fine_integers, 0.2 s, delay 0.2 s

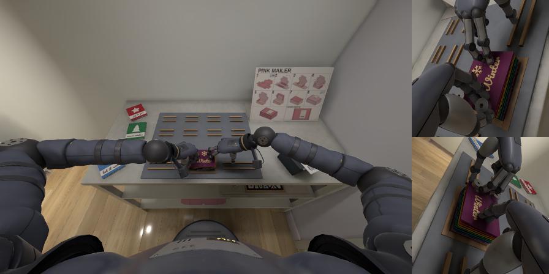R 431 -71 61, 3 15 -99, 17 97 16, 96, tips 16 -9 124, 24 103 125, 6 103 125, -10 40 66, -21 39 59. L 410 67 68, 0 0 -100, -72 69 0, 16, tips 19 -32 124, 24 -62 125, 5 -63 124, -10 -43 56, -22 -42 51. Base. Head 0 52. Camera 124 0 616, 61 0 -79, 0 -100 0
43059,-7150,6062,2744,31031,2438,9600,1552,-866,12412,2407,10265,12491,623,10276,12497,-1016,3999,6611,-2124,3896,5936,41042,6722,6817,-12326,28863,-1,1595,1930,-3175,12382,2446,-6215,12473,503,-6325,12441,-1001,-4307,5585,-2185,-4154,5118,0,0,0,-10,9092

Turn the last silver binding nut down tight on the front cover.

43047,-7254,5712,2758,31110,2222,9546,1557,-880,12414,2379,10265,12469,619,10084,12568,-1021,4002,6622,-2086,3900,5938,41095,6632,6805,-12255,28899,20,2394,1945,-2708,12409,2487,-6730,12470,479,-6735,12441,-1040,-4269,5574,-2147,-4152,5118,-2,-1,0,-7,9070
